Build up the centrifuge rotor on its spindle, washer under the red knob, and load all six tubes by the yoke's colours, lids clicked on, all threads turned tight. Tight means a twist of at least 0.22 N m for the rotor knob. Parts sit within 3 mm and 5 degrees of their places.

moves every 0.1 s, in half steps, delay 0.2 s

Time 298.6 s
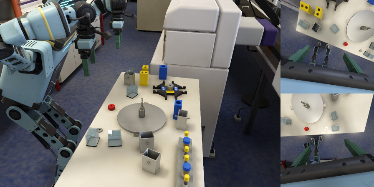C531 R449599464500600500497500400110e380563434 L470607556499600500497500400110e444566628

hold
B501498499
B503494496
B506487493
B509481489
B512475486
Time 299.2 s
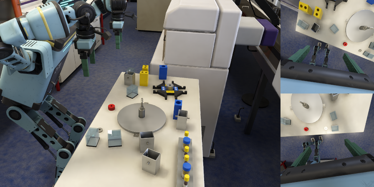C531 R448598462500600500496500400110e379563433 L470607554500600500496500400110e445566627

B514471483
B516468481
B516466480
B517464479
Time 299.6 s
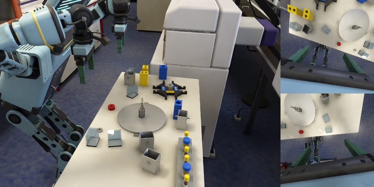C531 R449599449500600500492500400110e379563422 L474607540500600500492500400110e452566613

B517464479
B516465480
B515468482
B513472484
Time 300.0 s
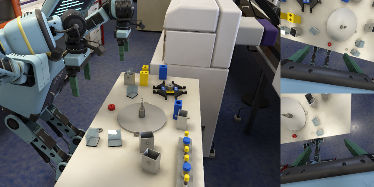C531 R448599425500600500486500401110e376563406 L480607514499600500486500401110e461566592

B511478486
B508483489
B506488493
hold
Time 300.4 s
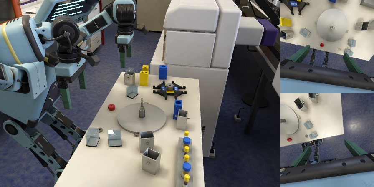C531 R446599409500600500481500402110e374563392 L482607497499600500481500402110e468566574

hold
hold
hold
hold
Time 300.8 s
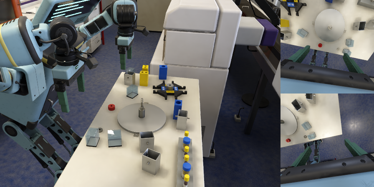C531 R446599406500600500480500402110e373563389 L483607494499600500480500402110e469566569

hold
hold
hold
L512510512500506500460
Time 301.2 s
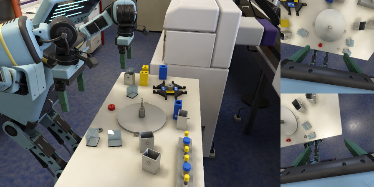C531 R446599407500600500480500402110e373563389 L483607494500600500480500402110e469566570

L524522525500512500460
L540536541500518500460
L553546555500524500473
L560554563500530500500
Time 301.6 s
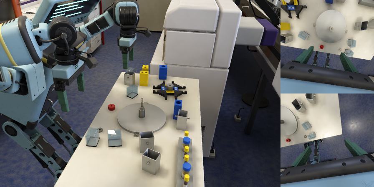C531 R446599407500600500480500402110e373563389 L486610498500600500474500403080e471568572

L561556564500532500500e519538556
L563556565500530500500e516536551
L563554565500530500500e514538548
L563556565500530500500e511540547
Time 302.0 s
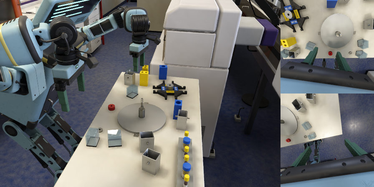C531 R446599407500600500480500402110e373563389 L499622511500600500454500411060e476576583

L562558566500530500500e509540543
L562556566500530500500e505536541
L563554565502530499500
L563554565502532499500
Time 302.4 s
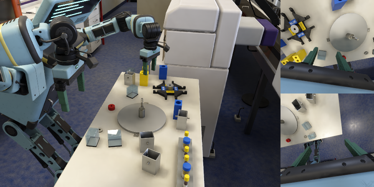C531 R446599407500600500480500402110e373563389 L512634525499600500435499424060e478584593

L561556564500532500500
L562556566500530500500
L563556565500530500500
L563554565500532500500
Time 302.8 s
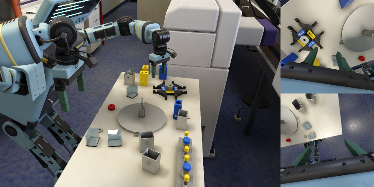C531 R446599407500600500480500402110e373563389 L526646539499600500420499441060e479593600

L561556564500530500500e501528506
L555554558501528497500
L546552547501524497500
L528544528500514500500
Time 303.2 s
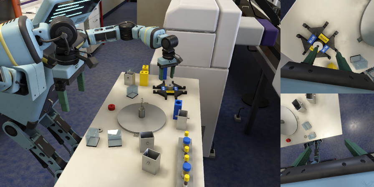C531 R446599407500600500480500402110e373563389 L539658553499600500409499460060e480600602

L512532512500506500500
L504516502
hold
hold
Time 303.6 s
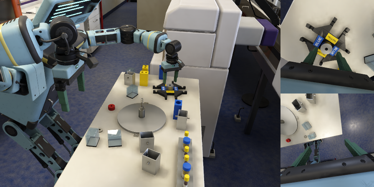C531 R446599407500600500480500402110e373563389 L544666558499600500405499468060e481606601

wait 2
L503512501
L503526501
L502534499502500499500
L502534499
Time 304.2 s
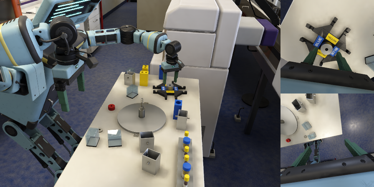C531 R446599407500600500480500402110e373563389 L545667558499600500405499468060e481606601

L500530500
L501524502
L500514500
hold
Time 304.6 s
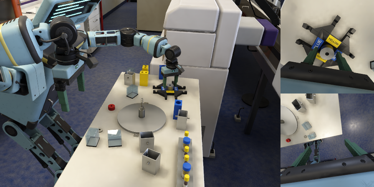C531 R446599407500600500480500402110e373563389 L545673558500600501405500468060e481610601

hold
L500500500500500500474
hold
hold
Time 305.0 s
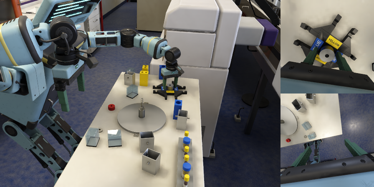C531 R446599407500600500480500402110e373563389 L545676558500600501405500468060e481611601

hold
hold
hold
L499480498500498500500
L497458495500496500500e500474500
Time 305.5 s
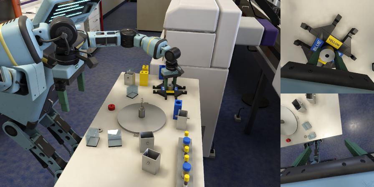C531 R446599407500600500480500402110e373563389 L545676558500600501405500468043e481611601

L491430480499490498500e498458501
L477412465499480498500e499452498
L466420450500472500500e497460495
L463438440500468500500e499468487
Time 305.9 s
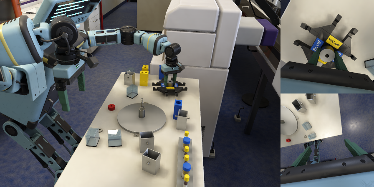C531 R446599407500600500480500402110e373563389 L543667555500600501407500463043e481607601

L461458437500466500500e502476480
L461460437499464498500e502476480
L459464438500464500500e500480479
L459466438500464500500e501480474
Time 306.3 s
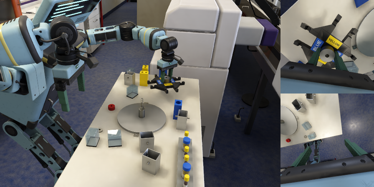C531 R446599407500600500480500402110e373563389 L536655543500600501419500441043e481600598

L461464437500464500500e501476469
L459468438500464500500e498476469
L459464438500464500500e499476466
L459464438499464498500e499478463
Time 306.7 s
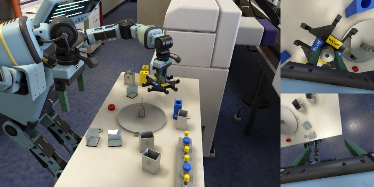C531 R446599407500600500480500402110e373563389 L527649530500600501438501421043e481595593

L459466438498464501500e496478465
L461466437498464501500e495474459
L461464437500464500500
L459466438500464500500
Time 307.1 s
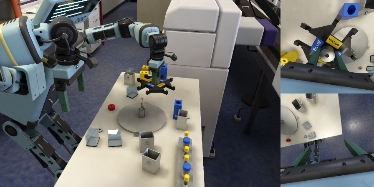C531 R446599407500600500480500402110e373563389 L518643517499600500462500408043e481591585

L459464438499464498500
L461466437499466498500
L459474438500466500500e488478447
L460486440500466500500e487484450
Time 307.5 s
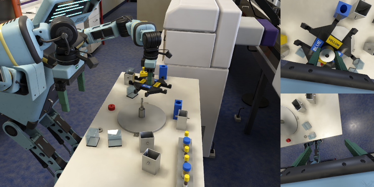C531 R446599407500600500480500402110e373563389 L510636503500600500488500401043e479586576

L467512447500470500500e492500458
L473536458500476500500e497512467
L485538479500486500500e502514483
L493528492e502512496
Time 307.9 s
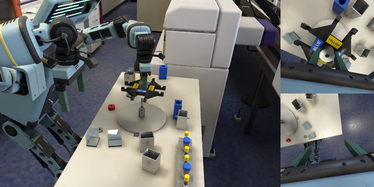C531 R446599407500600500480500402110e373563389 L503636492500600501509501400043e477584565

L498512501e502504499
hold
hold
L500494500
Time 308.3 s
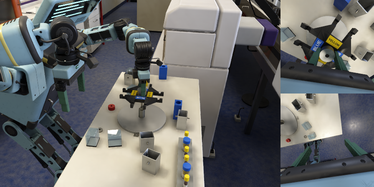C531 R446599407500600500480500402110e373563389 L501643489499600501516501401043e478587563

hold
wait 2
L499502503498498501500
L499510503
L501512502
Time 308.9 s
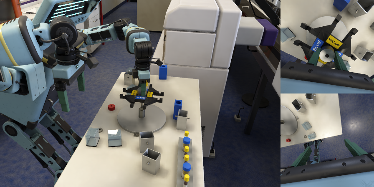C531 R446599407500600500480500402110e373563389 L501643489499600501515501401043e477587563

L500510500
L500518500
L498528501
L498536501
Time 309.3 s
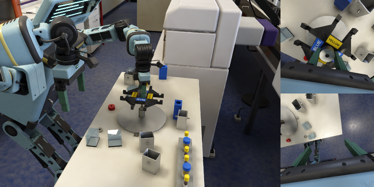C531 R446599407500600500480500402110e373563389 L501646489499600500516500401043e478589564

L498540501
L500542500
L500536500
L500524500e501506497
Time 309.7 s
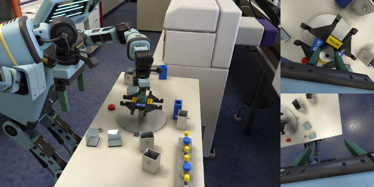C531 R446599407500600500480500402110e373563389 L501655489499600500516500401043e479593564

L498512501
hold
hold
hold
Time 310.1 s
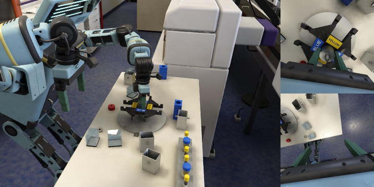C531 R446599407500600500480500402110e373563389 L501661490499600500516500401043e480596564

L497504499500500500516
hold
hold
hold
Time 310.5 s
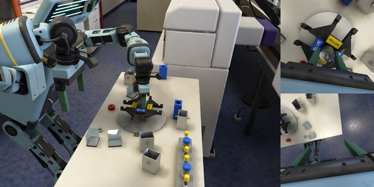C531 R446599407500600500480500402110e373563389 L501662489499600500516500401051e480596564

hold
hold
L500482500
L500460500
L501432502
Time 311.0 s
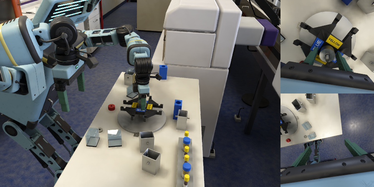C531 R446599407500600500480500402110e373563389 L501662489499600500516500401059e480596564

L499418510
L486432540e497458543
L475458572e501464578
L468478593e500474604
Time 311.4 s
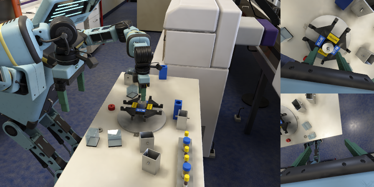C531 R446599407500600500480500402110e373563389 L501649490499600500516500401059e479590565

L465488599e496480604
L465490599
L465492599
L465490599
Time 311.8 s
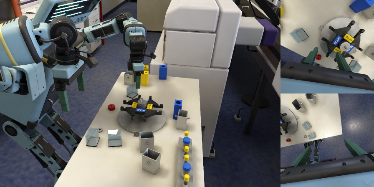C531 R446599407500600500480500402110e373563389 L495643508499600499516500401059e479584584

L464492602
L463492600500500500500e465498599
L465492599
L465492599
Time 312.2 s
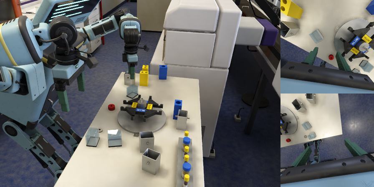C531 R446599407500600500480500402110e373563389 L486640532499600500516500401059e475583606

L465492599
L465490599
L465490599e435520587
L465492599e426522584
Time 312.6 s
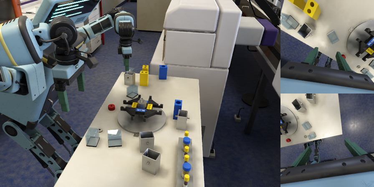C531 R446599407500600500480500402110e373563389 L479638553500600499516499401059e465585627

L465492599
L467492591
L472492579
L480494558
